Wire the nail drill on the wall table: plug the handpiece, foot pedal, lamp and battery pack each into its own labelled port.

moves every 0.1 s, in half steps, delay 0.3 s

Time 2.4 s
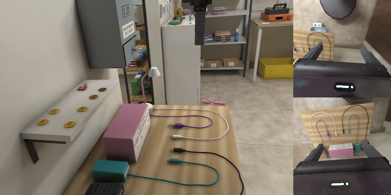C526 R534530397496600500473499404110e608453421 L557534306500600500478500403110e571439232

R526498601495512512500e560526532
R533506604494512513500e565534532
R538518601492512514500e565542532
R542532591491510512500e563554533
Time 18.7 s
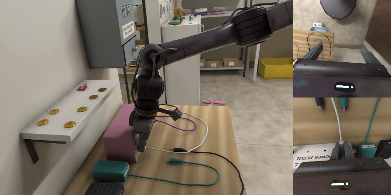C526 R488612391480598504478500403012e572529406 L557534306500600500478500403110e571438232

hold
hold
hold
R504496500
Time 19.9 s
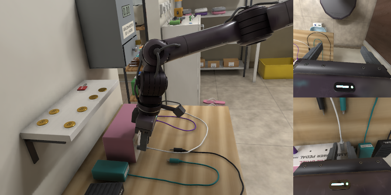C526 R492607390480598505478500403025e577529412 L557534306500600500478500403110e571438232

R576516516500500500500
R564520514
R544522509
R528520504
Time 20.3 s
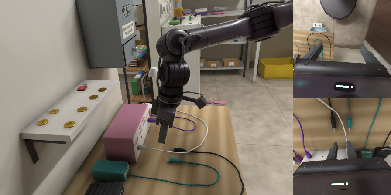C526 R509605392480598505478500403025e590530423 L557534306500600500478500403110e571439232

R514512501
hold
hold
hold
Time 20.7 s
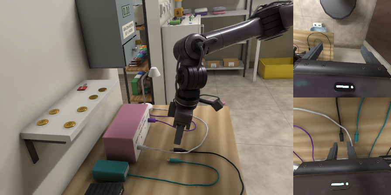C526 R517610394480598505478500403025e595531427 L557534306500600500478500403110e571439232

R498510501
R495522503501498502500
R498532504
R500534500
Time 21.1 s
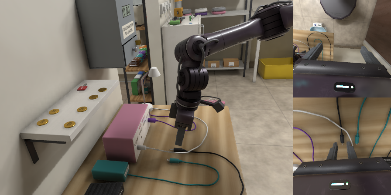C526 R517611395480598505477500403025e595531426 L557534306500600500478500403110e571439232

R502528496
R501516495
R500510496
R501508497
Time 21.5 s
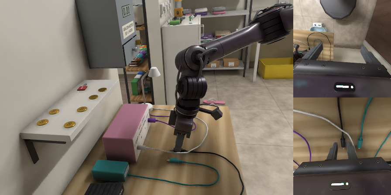C526 R517618395479598505478500402025e595534425 L557534306500600500478500403110e571439232

hold
hold
hold
R501498497500500500475
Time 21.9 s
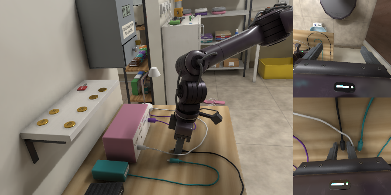C526 R516620395479598505478500402025e595535425 L557534306500600500478500403110e571439232

hold
hold
hold
hold
